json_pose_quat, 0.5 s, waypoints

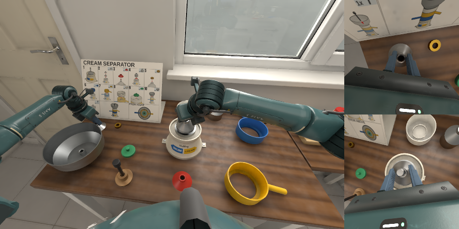R 501 2 163, 48 24 -84, 46 -89 1, 36. L 558 442 34, 25 -10 -96, -37 -93 0, 26. Base. Camera 112 10 531, 74 9 -67, 12 -99 0
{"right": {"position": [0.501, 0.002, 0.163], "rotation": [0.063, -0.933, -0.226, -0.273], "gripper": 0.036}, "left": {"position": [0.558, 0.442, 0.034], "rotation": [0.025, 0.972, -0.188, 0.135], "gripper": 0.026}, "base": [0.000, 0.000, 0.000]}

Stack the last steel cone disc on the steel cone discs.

{"right": {"position": [0.494, -0.002, 0.176], "gripper": 0.042}, "left": {"position": [0.556, 0.434, 0.052], "rotation": [0.025, 0.972, -0.191, 0.134], "gripper": 0.001}}
